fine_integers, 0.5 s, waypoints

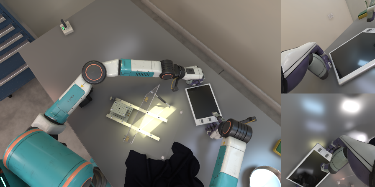R 694 -211 35, 36 70 -62, -28 -55 -79, 47, tips 15 15 122, 21 77 123, 4 78 122, -13 81 119, -28 82 106. L 789 -34 8, 24 -30 -92, -80 48 -36, 0, tips 22 -44 80, 18 -46 117, 6 -36 87, -9 -31 78, -20 -32 71. Camera 362 -181 886, 18 32 -93, 76 -64 -8
69440,-21104,3457,-21896,5225,-2588,4749,1453,1531,12215,2087,7712,12314,432,7846,12233,-1270,8050,11929,-2790,8231,10628,78891,-3424,787,-14603,26468,-5982,0,2156,-4441,8013,1837,-4607,11726,595,-3625,8687,-894,-3126,7835,-1964,-3233,7086

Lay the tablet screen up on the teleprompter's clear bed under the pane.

69970,-20011,3278,-21846,5170,-2539,5174,1457,1525,12216,2122,8310,12313,366,8158,12379,-1263,8128,11965,-2786,8234,10647,78872,-3465,223,-14616,26484,-5985,0,2125,-4482,7988,1838,-4154,11526,657,-3659,8710,-900,-3109,7792,-1938,-3232,7172
